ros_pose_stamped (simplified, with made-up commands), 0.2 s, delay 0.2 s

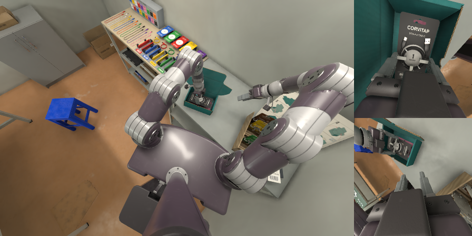R 495 -199 264, 2 49 -87, 53 -74 -41, 35. L 511 47 81, 1 -24 -97, -100 1 -1, 79. Base. Camera -4 21 895, 33 14 -93, 39 -92 0
right_pose: {position: {x: 0.4953, y: -0.1991, z: 0.2637}, orientation: {x: -0.931, y: -0.263, z: -0.079, w: 0.242}}
right_gripper: {position: 0.0354}
left_pose: {position: {x: 0.5106, y: 0.0469, z: 0.0809}, orientation: {x: 0.699, y: -0.705, z: 0.089, w: 0.080}}
left_gripper: {position: 0.0794}
base: {forward: 0.0000, left: 0.0000, turn_left: 0.000}

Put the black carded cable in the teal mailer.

right_pose: {position: {x: 0.4952, y: -0.2559, z: 0.2578}, orientation: {x: -0.906, y: -0.387, z: -0.078, w: 0.153}}
left_pose: {position: {x: 0.5139, y: 0.0483, z: 0.0500}, orientation: {x: 0.702, y: -0.705, z: 0.080, w: 0.069}}
left_gripper: {position: 0.0750}
